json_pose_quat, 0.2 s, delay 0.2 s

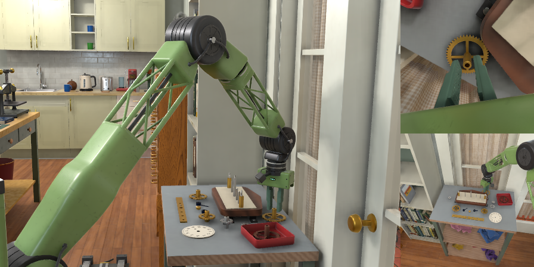R 871 -72 28, 0 0 -100, -20 98 0, 23. Base. Camera -353 -889 526, 72 68 -16, 69 -72 1
{"arm": {"position": [0.871, -0.072, 0.028], "rotation": [0.002, 0.098, -0.995, 0.000], "gripper": 0.023}, "base": [0.000, 0.000, 0.000]}

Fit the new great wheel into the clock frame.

{"arm": {"position": [0.871, -0.072, 0.018]}}
